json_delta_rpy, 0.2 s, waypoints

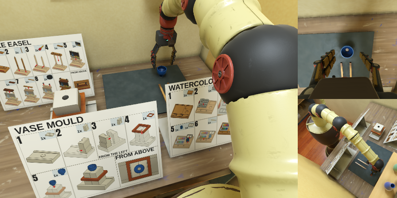R 816 -214 99, 1 0 -100, -9 -100 0, 88. Base. Camera 120 145 674, 61 -26 -75, -35 -94 4

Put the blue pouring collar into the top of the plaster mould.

{"arm": {"position": {"x": 0.8, "y": 0.4, "z": -17.9}}}
